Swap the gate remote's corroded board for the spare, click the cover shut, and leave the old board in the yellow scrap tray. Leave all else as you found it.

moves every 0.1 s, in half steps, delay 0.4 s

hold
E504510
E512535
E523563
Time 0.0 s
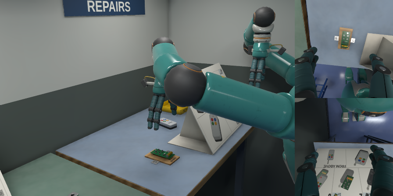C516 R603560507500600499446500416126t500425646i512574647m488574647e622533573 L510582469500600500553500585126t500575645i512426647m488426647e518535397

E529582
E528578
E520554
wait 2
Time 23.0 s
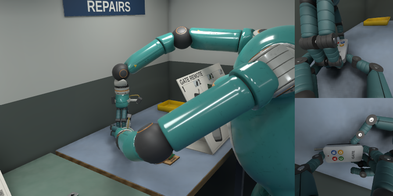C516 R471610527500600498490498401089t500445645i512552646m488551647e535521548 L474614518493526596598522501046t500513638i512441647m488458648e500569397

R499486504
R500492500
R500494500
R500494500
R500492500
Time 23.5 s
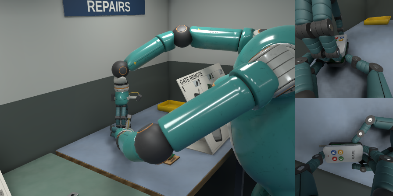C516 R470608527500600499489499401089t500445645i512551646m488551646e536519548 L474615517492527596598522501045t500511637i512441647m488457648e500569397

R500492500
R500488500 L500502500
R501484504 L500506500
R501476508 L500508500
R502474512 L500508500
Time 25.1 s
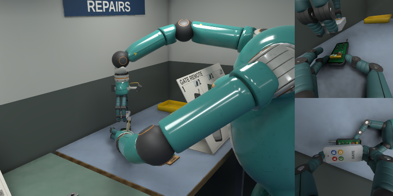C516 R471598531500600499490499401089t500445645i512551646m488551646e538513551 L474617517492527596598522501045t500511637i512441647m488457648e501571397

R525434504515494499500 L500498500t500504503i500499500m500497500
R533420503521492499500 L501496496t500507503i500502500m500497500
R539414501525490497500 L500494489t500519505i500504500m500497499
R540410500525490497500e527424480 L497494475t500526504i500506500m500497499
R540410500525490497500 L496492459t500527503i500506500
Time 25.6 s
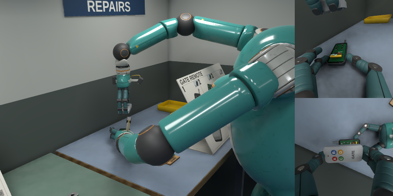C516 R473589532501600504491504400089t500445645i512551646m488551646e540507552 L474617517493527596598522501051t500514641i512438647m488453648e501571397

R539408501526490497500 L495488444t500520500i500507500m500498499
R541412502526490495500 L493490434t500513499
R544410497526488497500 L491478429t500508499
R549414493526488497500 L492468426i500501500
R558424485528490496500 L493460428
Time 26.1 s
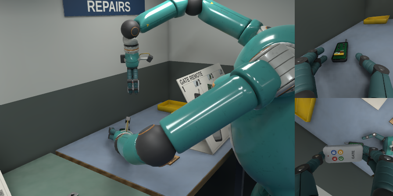C516 R484564533500597526501526403089t500445645i512551646m488551646e547487549 L473615511492527596598522501079t500542647i512444647m488449648e501568392

R566434476528490496500 L493458434
R570438470531488497500 L494464449
R572442469531488497500e542450457 L497476467t500501500
R570444470528488496500e546452456 L498488484
R562450473525490497500
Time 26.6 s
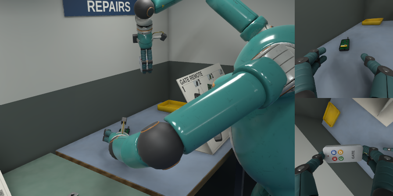C516 R497541531499587549512549414089t500445645i512551646m488551646e557471543 L471607491492528596598522502088t500553646i512448647m488448647e503560376

R546464481518494498500
R531476486512496498500 L499498503
R514490493506498498500
hold
hold
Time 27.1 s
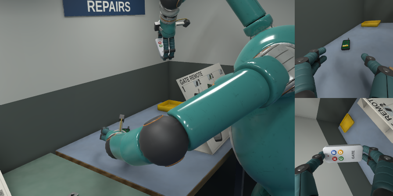C516 R515526524493571570522569431089t500445645i512551646m488551646e569458532 L471603485493527596598522501088t500553646i512448647m488448647e504554369

hold
L501498504497502510500t500496500i500503500m500503500
L505496507494506519500t500488495i500511496m500511496
L507494512488512532500i500511495m500511495
L508492516484516544500t500491495i500513490m500513490
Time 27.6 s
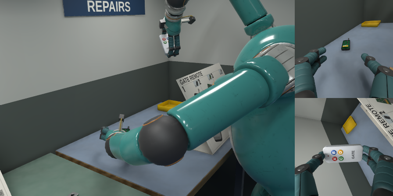C516 R518524522493569572523572434089t500445645i512551646m488551646e571456530 L471603485493527596598522501088t500553646i512448647m488448647e504554369

L511490519483518551500t500494493i500513486m500513486
L513490519479522554500t500488489i500512489m500512489
L511490519479524554500t500490490i500510494m500510494
L509490520479526553500t500493493i500509498m500509498
L512490521478528551500t500497497i500512499m500512499
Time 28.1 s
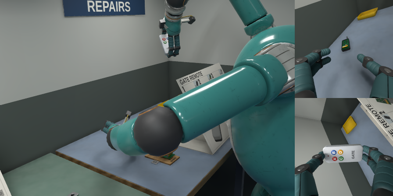C516 R518524522493569572523572434089t500445645i512551646m488551646e571456530 L472601488493534594587548489061t500541641i512462640m488462640e502550371

L511488519477530549500t500497499i500506499m500506499
L513490519477532547500t500495500i500505500m500505500
L511490519477534547500t500493500i500503500m500503500
L509490518476536545500t500495500
L509488520475538543500t500496500
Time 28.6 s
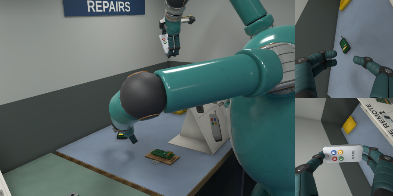C516 R518524522493569572523572434089t500445645i512551646m488551646e571456530 L476599494495549587548578459033t500529629i512479631m488479631e495535379

L509488520475540541500t500496500
L511490517477542541500t500501500
L511490517478544538500t500497499i500503499m500503499
L509490518477544536500t500497500i500500501m500500501
L507490519478546534500t500495499i500503499m500503499e510468552
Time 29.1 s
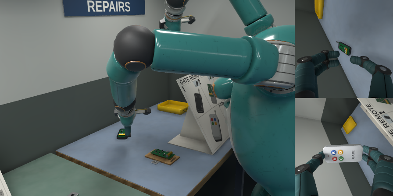C516 R518524522493569572523572434089t500445645i512551646m488551646e571456530 L479596499499565576494576435022t500522629i512483630m488483630e492514395

L507492519480548533500t500498500i500499500m500499500
R500500500 L505494519479550531500i500499500m500499500
L505492519481552528500t500501501
L505492519482552528500
L502494518484554525500
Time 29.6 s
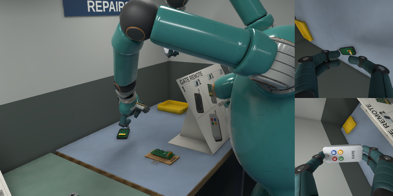C516 R518524522493569572523572434089t500445645i512551646m488551646e571456530 L481594503503579561443551436016t500518629i512484630m488485630e494500411

L501494519485556523500
L500498517485556523500
L498500518486556520500
L495500517487556517500
L494500517489558517500
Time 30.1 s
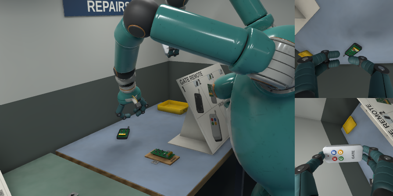C516 R518524522493569572523572434089t500445645i512551646m488551646e571456530 L482593508507590544408523469018t500518630i512483630m488483630e496498421

L493502515491560516500
L491504516493560515500
L488506515492560514500
L487508516494562513500
L486510514494562513500
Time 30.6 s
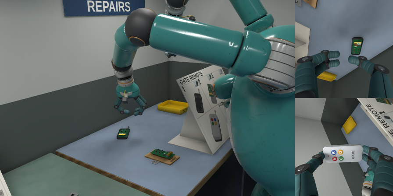C516 R518524522493569572523572434089t500445645i512551646m488551646e571456530 L481593512510595528402504521018t500518630i512483630m488483630e496504430

L485510512494560513500
L485512512496562512500
L483514511496562512500
L483514511494560513500
L480514509494562513500
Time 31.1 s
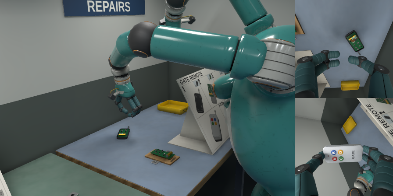C516 R518524522493569572523572434089t500445645i512551646m488551646e571456530 L477595515511598515430497571018t500518630i512483630m488483630e497513440

L481514507494560513500
L483522506494552513500
L485530506493544511500
L491538503496530508500
L494542502498516505500
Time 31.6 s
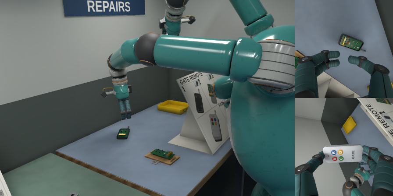C516 R518524522493569572523572434089t500445645i512551646m488551646e571456530 L472599518506600505481496598018t500518630i512483630m488483630e501521449

L498538501499506503500
L498526501
L500514500
hold
hold
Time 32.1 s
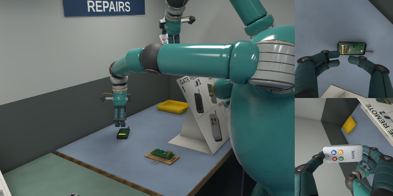C516 R518524522493569572523572434089t500445645i512551646m488551646e571456530 L469608518500600500511500599018t500518630i512483630m488483630e504528456

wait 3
L499502498
L499506498500498500500
L499510496500496500500
L499510498
L499510496500496500500
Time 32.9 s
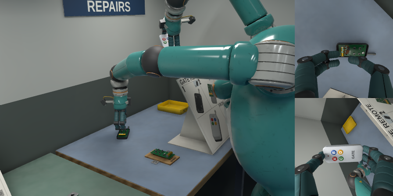C516 R518524522493569572523572434089t500445645i512551646m488551646e571456530 L469611519500600500511500599018t500518630i512483630m488483630e505531456

L499510496
L499510496500496500500
L499512498
L500512500
L500510500
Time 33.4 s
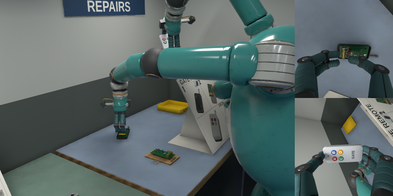C516 R518524522493569572523571434089t500445645i512551646m488551646e571456530 L469613518500600500508500600018t500518630i512483630m488483630e504532456

L500510500
L500510500
L500510500
L500512500
L500512500
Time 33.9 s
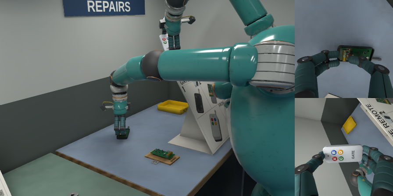C516 R518524522493569572523572434089t500445645i512551646m488551646e571456530 L469616517500600500507500600018t500518630i512483630m488483630e505534456

L500512500
L500510500
L500500500
hold
Rt500539496i500471497m500471497
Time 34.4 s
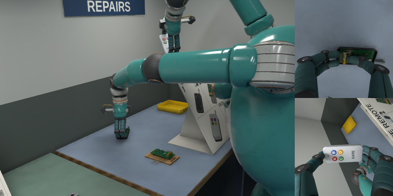C516 R518524522493569572523572434089t500445645i512551646m488551646e571456530 L469619517500600500507500600018t500518630i512483630m488483630e505536457

hold
hold
hold
Lt500497500i500502500m500502500
Lt500494500i500505500m500505500
hold
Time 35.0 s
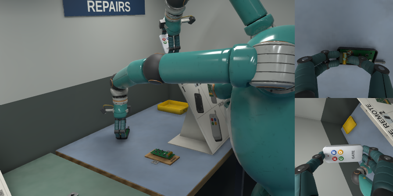C516 R518524522493569572523572434089t500445646i512551646m488551646e571456530 L469619517500600500507500600018t500518629i512483630m488483630e506536457

Lt500496500i500505500m500505500
Lt500497500i500505500m500505500
Lt500502500i500505500m500505500
Lt500501499i500501500m500501500
Lt500495497i500503498m500503498
Lt500489494i500506496m500506496
Lt500487493i500508495m500508495
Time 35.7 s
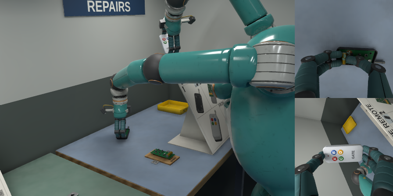C516 R518524522493569572523572434089t500445646i512551646m488551646e571456530 L469619517500600500507500600006t500512630i512489631m488489631e506536457

Lt500490493i500508495m500508495
L502498499t500489493i500510495m500510495
L500494500
L500486500
L500476500
L500460500
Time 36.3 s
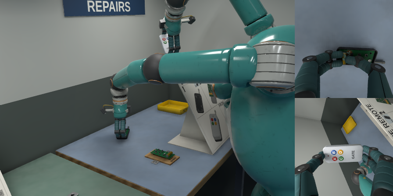C516 R518524522493569572523572434089t500445646i512551646m488551646e571456530 L469619517500600500507500600003t500511629i512491630m488491630e506536457

L502448499
L502450499
L502464499
L499482498
hold
